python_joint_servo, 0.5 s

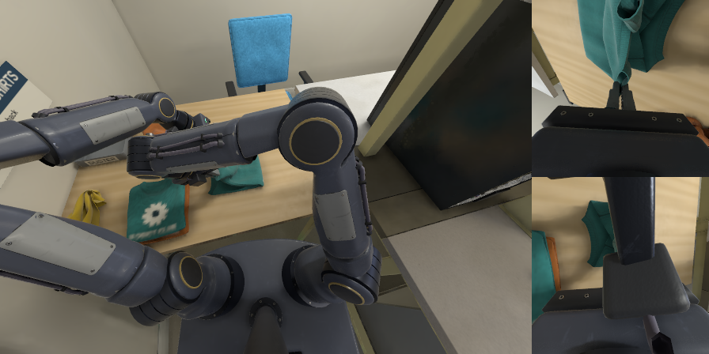R joints -52 49 19 83 -49 87 70, 357 131 119, 38 -32 -87, 16 -90 40, 4. L joints 21 17 33 104 -17 44 -151, 490 149 119, 32 -34 -89, -15 90 -40, 4. Torso joints 387. Base. Head -5 58. Camera 41 -5 586, 53 -5 -85, -9 -100 0
right.servo_j([-0.915, 0.853, 0.330, 1.447, -0.853, 1.514, 1.225])
right.gripper.move(0.004)
left.servo_j([0.368, 0.301, 0.583, 1.813, -0.295, 0.771, -2.627])
left.gripper.move(0.004)
torso.move(0.387)
base.move(0.000, 0.000, 0.000)
head.move(-0.086, 1.013)

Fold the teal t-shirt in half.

right.servo_j([-0.957, 1.003, 0.319, 1.384, -0.897, 1.526, 1.282])
right.gripper.move(0.007)
left.servo_j([0.523, 0.342, 0.602, 1.901, -0.209, 0.622, -2.799])
left.gripper.move(0.000)
